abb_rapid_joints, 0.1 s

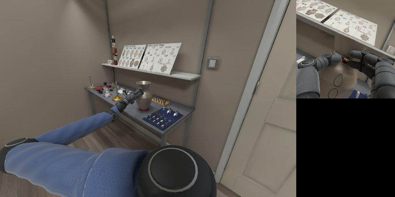R joints 80 -3 100 108 -22 4 -10, 451 -989 966, -26 -92 27, -86 36 37, 21, tips 0 -22 159, 15 21 160, -15 21 160. Torso joints 432. Base. Head -72 22. Camera 84 -93 1284, 28 -88 -38, -95 -31 0
MoveAbsJ [79.7,-3.1,99.6,108.4,-21.9,4.1,-10.1], vmax, fine, tool0;
g_MoveTo 20.7;
Set_thumb [0.0,-22.1,159.1];
Set_index [15.2,20.6,160.2];
Set_middle [-15.2,21.4,160.1];
Set_torso [431.6];
Set_base [0.0,0.0,0.0];
Set_head [-72.2,22.3];

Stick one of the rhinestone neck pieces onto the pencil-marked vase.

MoveAbsJ [79.7,-2.9,99.4,108.3,-21.8,3.9,-10.2], vmax, fine, tool0;
g_MoveTo 20.9;
Set_thumb [0.0,-22.5,159.0];
Set_index [15.2,20.0,159.6];
Set_middle [-15.2,21.4,160.2];
Set_base [0.0,0.1,0.0];
Set_head [-72.1,22.4];
